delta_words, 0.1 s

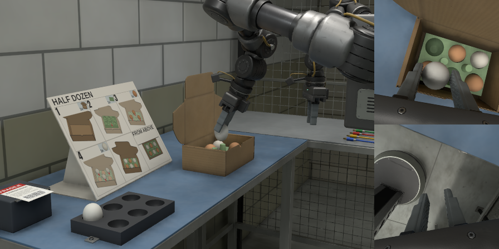R 427 328 1650, -3 100 0, -7 0 100, 25. L 107 318 1504, -40 90 19, 44 1 90, 44. Base. Camera 1308, 0 20 98, 100 0 0

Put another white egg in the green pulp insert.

R right 0 L right 26 away 36 cw 4 close 3 B500500500
